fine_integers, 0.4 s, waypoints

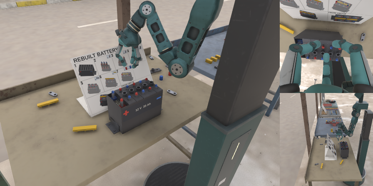R 329 176 255, 1 3 -100, -36 -93 -3, 35, tips 0 -26 152, 23 13 153, -23 13 152. Base. Camera -393 582 664, 69 -44 -57, -54 -84 1
32921,17558,25490,-30618,5728,-28,3544,0,-2560,15236,2287,1320,15258,-2257,1303,15247,0,0,0

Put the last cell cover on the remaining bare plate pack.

43210,7590,28206,-28794,11261,-565,3572,0,-2552,15236,2256,1276,15183,-2225,1316,15250,-4,0,1
